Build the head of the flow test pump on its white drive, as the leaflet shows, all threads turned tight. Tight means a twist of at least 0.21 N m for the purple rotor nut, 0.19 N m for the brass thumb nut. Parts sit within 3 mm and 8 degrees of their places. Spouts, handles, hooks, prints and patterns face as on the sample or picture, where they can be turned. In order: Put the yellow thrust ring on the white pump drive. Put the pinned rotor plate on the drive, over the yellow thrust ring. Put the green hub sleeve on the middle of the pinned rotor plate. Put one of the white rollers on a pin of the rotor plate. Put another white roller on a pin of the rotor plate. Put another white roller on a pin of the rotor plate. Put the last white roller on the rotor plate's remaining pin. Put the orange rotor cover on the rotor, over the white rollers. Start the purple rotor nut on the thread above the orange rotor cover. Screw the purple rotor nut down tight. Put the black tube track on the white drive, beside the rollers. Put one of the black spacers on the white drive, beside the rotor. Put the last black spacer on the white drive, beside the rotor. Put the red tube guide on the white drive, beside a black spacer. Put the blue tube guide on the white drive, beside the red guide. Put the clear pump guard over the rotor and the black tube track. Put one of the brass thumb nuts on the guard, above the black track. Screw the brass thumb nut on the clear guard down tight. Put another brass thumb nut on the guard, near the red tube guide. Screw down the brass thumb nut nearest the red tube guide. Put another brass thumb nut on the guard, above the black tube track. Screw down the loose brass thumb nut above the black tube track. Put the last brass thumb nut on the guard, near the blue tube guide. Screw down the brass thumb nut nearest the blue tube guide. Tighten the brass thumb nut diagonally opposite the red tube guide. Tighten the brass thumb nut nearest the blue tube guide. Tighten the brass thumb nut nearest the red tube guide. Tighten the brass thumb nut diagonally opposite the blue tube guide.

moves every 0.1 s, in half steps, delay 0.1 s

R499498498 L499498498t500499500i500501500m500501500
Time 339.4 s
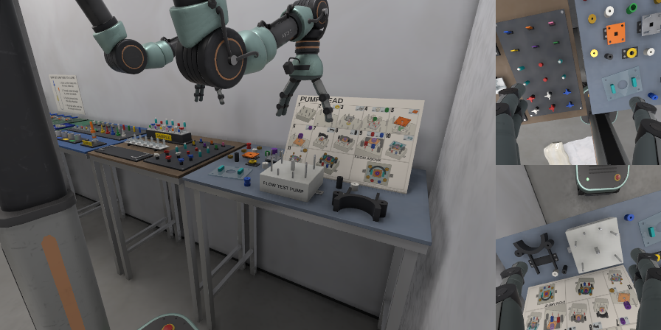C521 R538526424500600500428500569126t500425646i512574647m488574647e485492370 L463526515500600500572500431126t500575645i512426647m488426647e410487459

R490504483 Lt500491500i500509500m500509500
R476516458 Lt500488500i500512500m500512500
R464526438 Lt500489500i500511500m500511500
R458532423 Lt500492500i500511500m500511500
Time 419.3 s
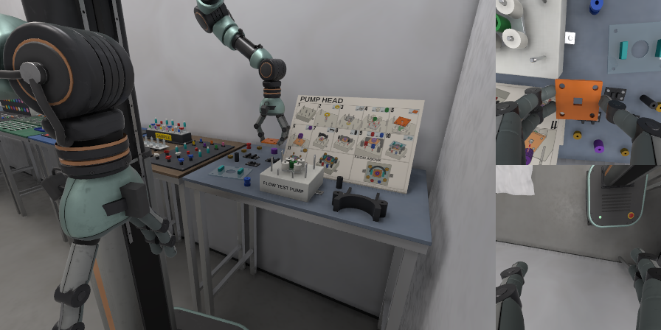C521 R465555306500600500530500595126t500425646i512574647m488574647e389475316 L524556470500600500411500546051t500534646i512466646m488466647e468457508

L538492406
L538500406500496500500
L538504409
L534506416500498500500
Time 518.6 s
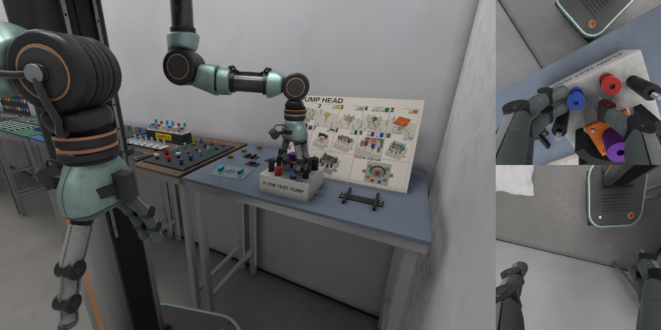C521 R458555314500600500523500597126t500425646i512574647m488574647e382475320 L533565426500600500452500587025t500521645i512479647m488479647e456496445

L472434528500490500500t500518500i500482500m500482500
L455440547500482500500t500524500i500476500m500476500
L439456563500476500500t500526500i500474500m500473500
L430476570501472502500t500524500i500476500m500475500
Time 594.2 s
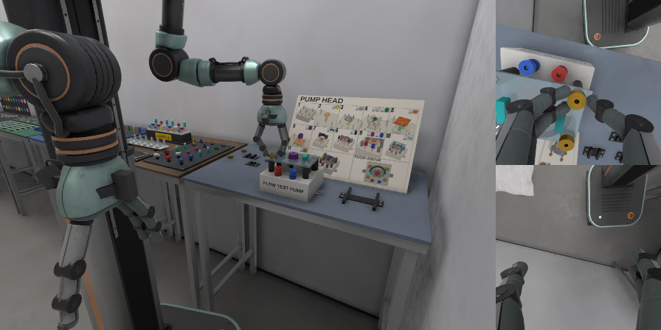C521 R458555314500600500523500597126t500425646i512574647m488574647e382475320 L519558440500600500412500548018t500518645i512483647m488483646e442493460

L501498502500612500500t500488495i500509497m500509497
L501498502500612500500t500487495i500509497m500510497
L501498502500610500500t500488495m500509497
L503498501500612500500t500489496i500508497
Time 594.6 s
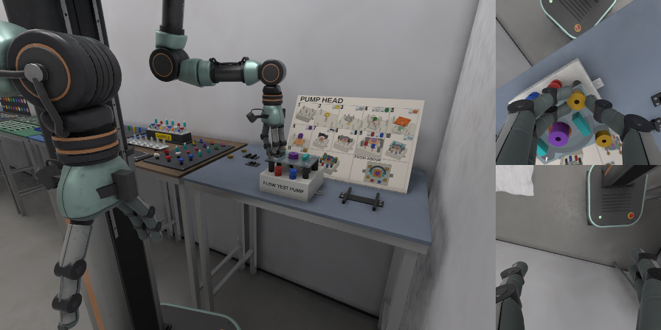C521 R458555314500600500523500597126t500425646i512574647m488574647e382475320 L519558441500600500477500597014t500516645i512485646m488485646e443493461

L502498499500610500500t500492497i500506498m500506498
L502498499500610500500t500497499i500502499m500502499
L502498499500596500500t500501500i500499500m500499500
L500498500500518500500t500502500i500498500m500498500
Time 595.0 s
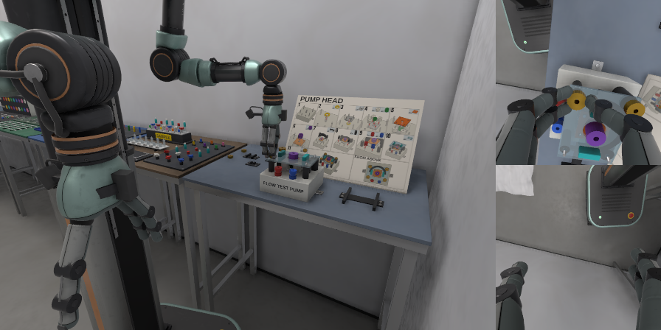C521 R458555314500600500523500597126t500425646i512574647m488574647e382475320 L519558441500600500555500583015t500517645i512484646m488484646e443493461

L500498500500436500500t500503500i500497500m500497500
L498500501500396500500t500503500i500497500m500497500
L498500501500388500500i500497500
L497500502500388500500m500498500
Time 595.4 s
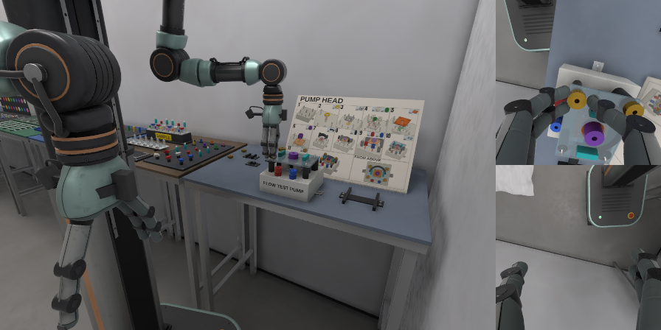C521 R458555314500600500523500597126t500425646i512574647m488574647e382475320 L519558441500600500513500599022t500520645i512481646m488481646e443493461

L498498501500390500500t500501500
L497498499500388500500t500501500i500499500m500499500
L497500499500388500500t500497500i500504500m500504500
L497500499500388500500t500496500
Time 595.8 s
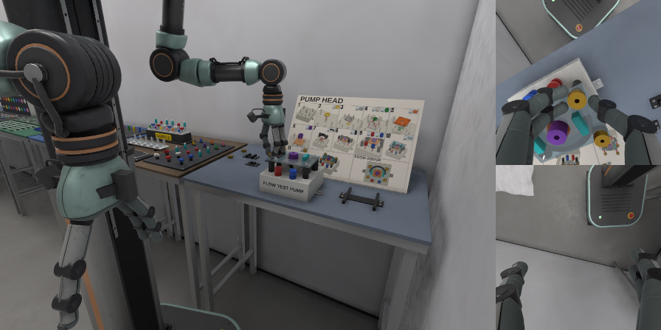C521 R458555314500600500523500597126t500425646i512574647m488574647e382475320 L519558440500600500436500577024t500521645i512480646m488480646e443493461

L499500498500404500500i500504500m500505500
L500498500500480500500m500502500
L501498502500564500500t500488495i500509497m500509497
L501500502500604500500t500478489i500517493m500516493
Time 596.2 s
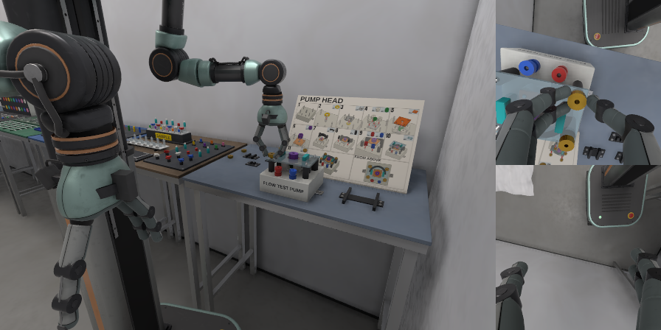C521 R458555314500600500523500597126t500425646i512574647m488574647e382475320 L519558440500600500413500549018t500518645i512483647m488484647e443493460

L501500502500612500500t500477488i500518492m500517492
L501498502500610500500t500478490i500516493m500516493
L501498502500612500500t500479491i500515494
L502498499500610500500t500480491
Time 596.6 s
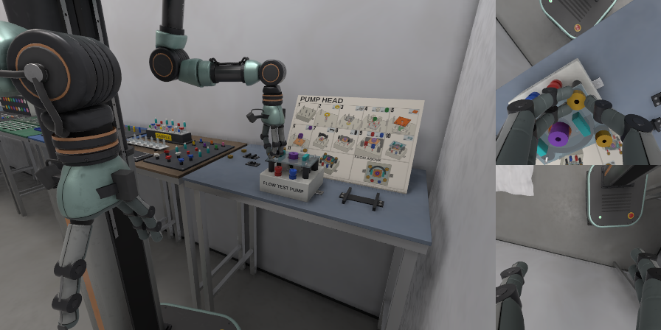C521 R458555314500600500523500597126t500425646i512574647m488574647e382475320 L519559441500600500476500597013t500515644i512485645m488486645e443493461

L502498499500614500500t500485494i500512496m500512496
L502498499500612500500t500495498i500504499m500504499
L502498499500598500500t500501500i500499500m500499500
L500498500500520500500t500502500i500498500m500498500
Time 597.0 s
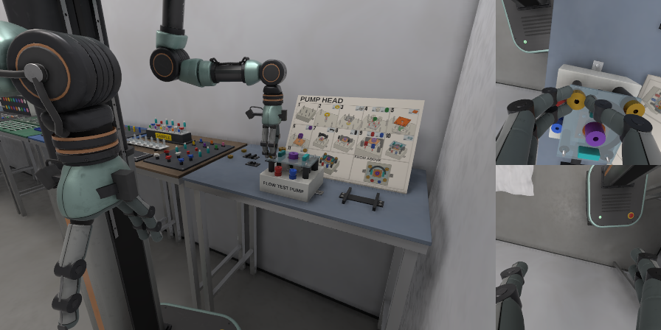C521 R458555314500600500523500597126t500425646i512574647m488574647e382475320 L519558441500600500555500583014t500516645i512485646m488485646e443493461

L498500501500436500500t500503500i500497500m500497500
L498500501500398500500
L498500501500390500500t500501499
L498498501500388500500
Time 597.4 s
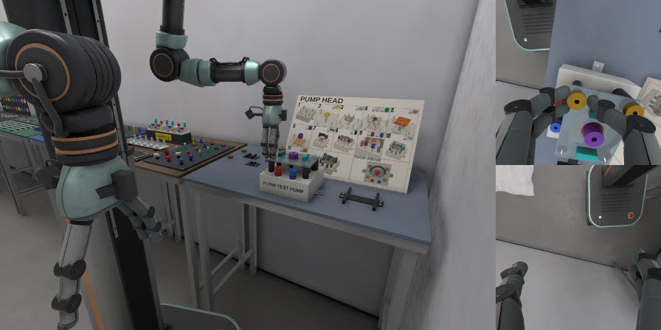C521 R458555314500600500523500597126t500425646i512574647m488574647e382475320 L519558441500600500514500599021t500520645i512482646m488482646e443493461

L497498499500388500500i500499500m500499500
L497500499500390500500t500501501i500498500m500498500
L497500499500390500500t500499501i500503500m500503500
L497500499500388500500t500498501
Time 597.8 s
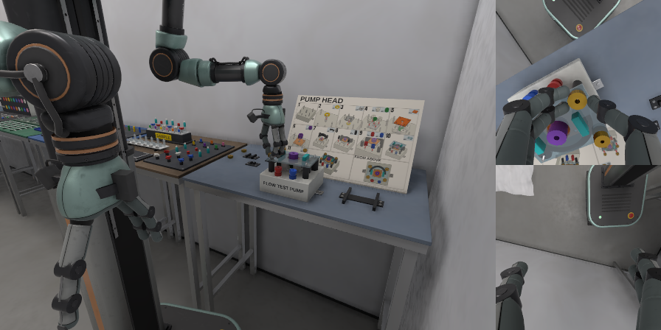C521 R458555314500600500523500597126t500425646i512574647m488574647e382475320 L519558440500600500437500577022t500520644i512480646m488481646e443493460

L498498501500402500500t500497501
L500498500500482500500t500501500i500499500m500499500
L501500502500564500500t500491496i500507497m500508497
L501500502500604500500t500480491i500516494m500515494
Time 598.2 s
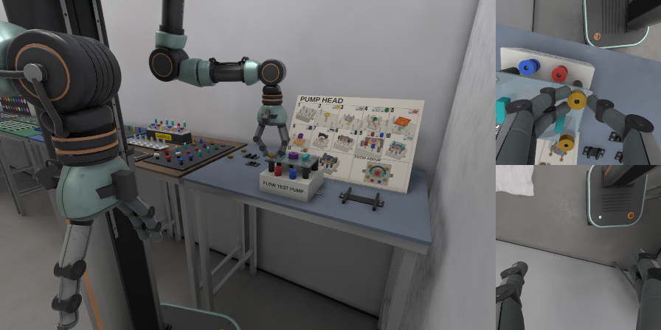C521 R458555314500600500523500597126t500425646i512574647m488574647e382475320 L519558440500600500413500549019t500519645i512483646m488483646e442493460

L501498502500610500500t500474487i500520492m500520492
L501498502500612500500t500478489i500517493m500517493
L501498502500612500500t500483493i500513496m500514495
L503498501500612500500t500485494i500511496m500512496
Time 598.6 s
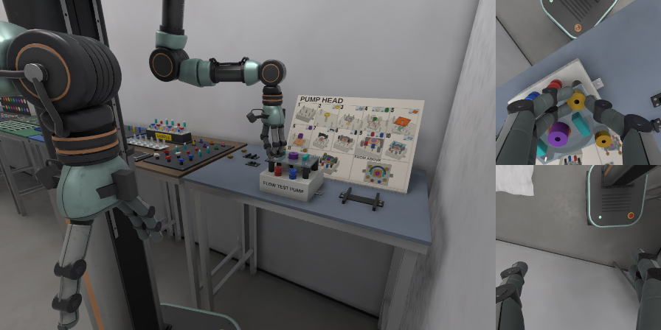C521 R458555314500600500523500597126t500425646i512574647m488574647e382475320 L519559441500600500477500597013t500515644i512486645m488486645e443493461

L502498499500610500500t500488495i500509497m500510497
L502498499500612500500t500496499i500504499m500504499
L502498499500596500500t500501500i500499500m500499500
L500498500500520500500t500502499i500498499m500498499
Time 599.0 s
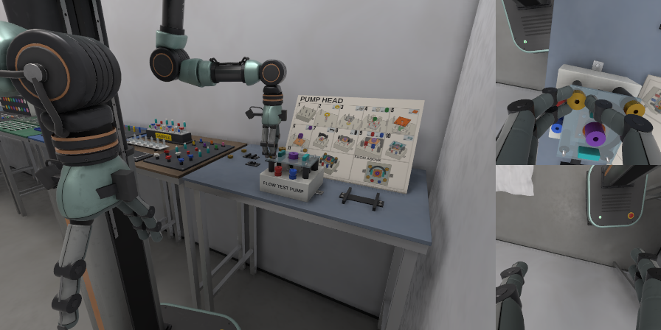C521 R458555314500600500523500597126t500425646i512574647m488574647e382475320 L519558441500600500555500583015t500517645i512485646m488485646e443493461

L498500501500436500500t500502499i500497499m500497499
L498500501500398500500
L498500501500388500500m500499500
L498498501500388500500
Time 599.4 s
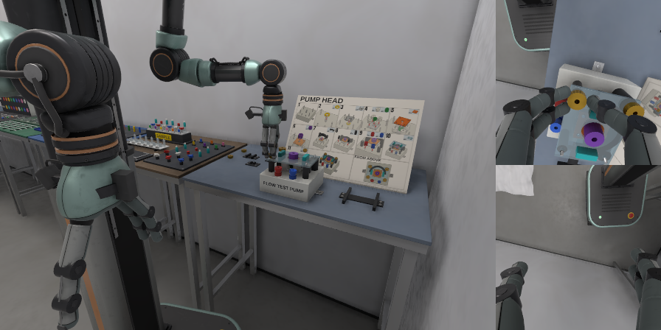C521 R458555314500600500523500597126t500425646i512574647m488574647e382475320 L519558441500600500514500599020t500519644i512482645m488482645e443493461

L498498501500388500500m500499500
L497500499500390500500t500501501i500499501m500498501
L497500499500390500500t500499501i500501501m500502501
L497500499500390500500t500503501i500502501
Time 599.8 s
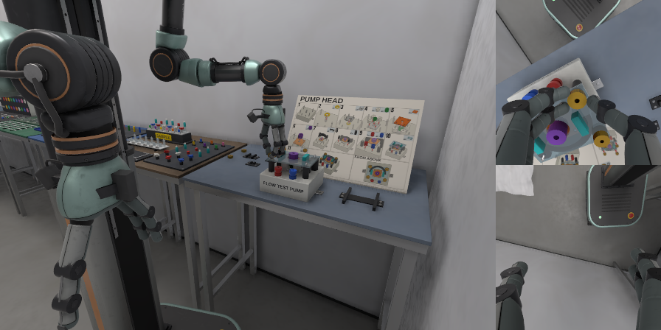C521 R458555314500600500523500597126t500425646i512574647m488574647e382475320 L519558440500600500436500577022t500520644i512481646m488481646e443493460

L497498499500404500500i500503501m500504501
L500498500500480500500t500501500i500499500m500499500
L501500502500564500500t500488496i500507497m500508497
L499500503500602500500t500477491i500515494m500516493
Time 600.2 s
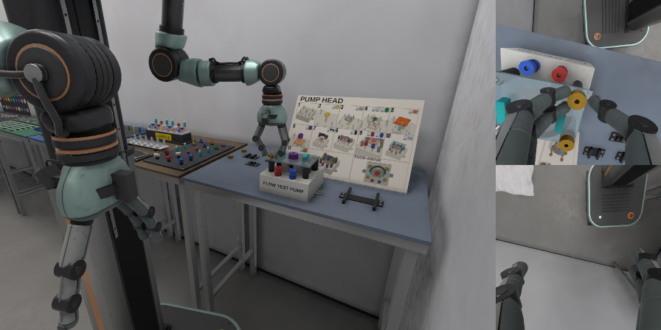C521 R458555314500600500523500597126t500425646i512574647m488574647e382475320 L519558440500600500413500549021t500521645i512482646m488483647e443493460

L499500503500610500500t500473486i500520491m500521490
L501498502500612500500t500476488m500520491
L503498501500612500500t500476488i500519492m500521491
L502498499500610500500
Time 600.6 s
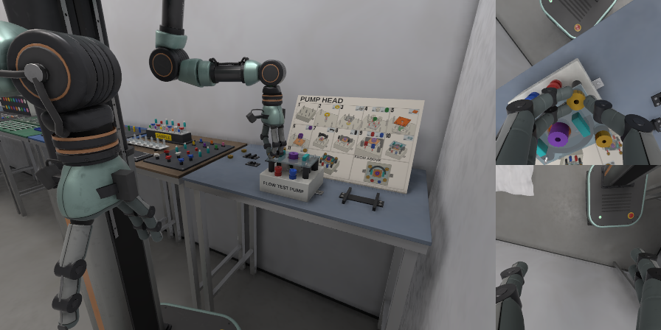C521 R458555314500600500523500597126t500425646i512574647m488574647e382475320 L519559441500600500478500597012t500515643i512486645m488486645e443493461

L502498499500606500500t500482492i500514495m500515494
L502498499500592500500t500494497i500505498m500505498
L500498500500570500500t500501500i500499500m500499500
L500498500500538500500t500502500i500498500m500498500
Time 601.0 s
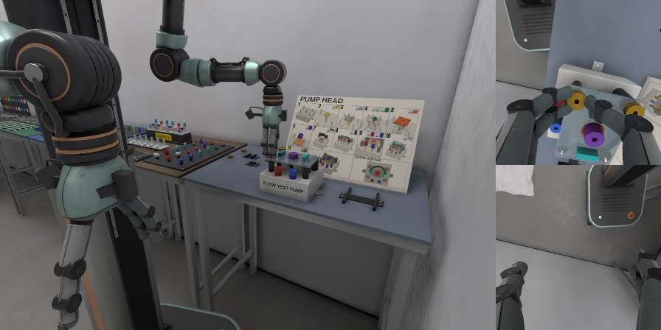C521 R458555314500600500523500597126t500425646i512574647m488574647e382475320 L519559441500600500547500588014t500516644i512485645m488485646e443493461

Li500498500m500498500
hold
L500500500500500500500m500499500
hold
L500498500500494500500
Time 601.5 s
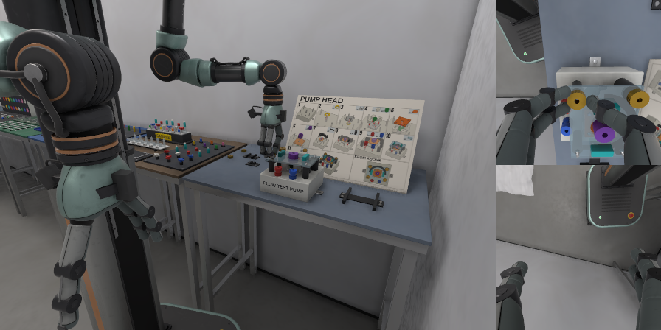C521 R458555314500600500523500597126t500425646i512574647m488574647e382475320 L519559441500600500557500582018t500518644i512483645m488483646e443493461

L498498501500458500500
L498500501500420500500t500500499
L498500501500402500500
L498500501500398500500
